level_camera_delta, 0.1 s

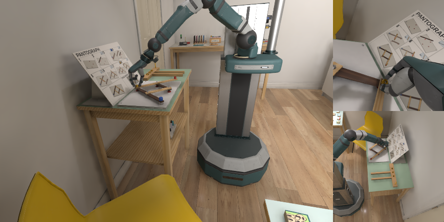R -193 320 988, -6 100 -1, -98 -6 -21, 9, tips 16 30 124, 15 63 126, 7 44 71. Base. Camera 1174, -3 46 89, 100 7 0

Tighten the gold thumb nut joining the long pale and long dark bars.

R500500500500500500499t488502500i510498500m500500499 B500500500
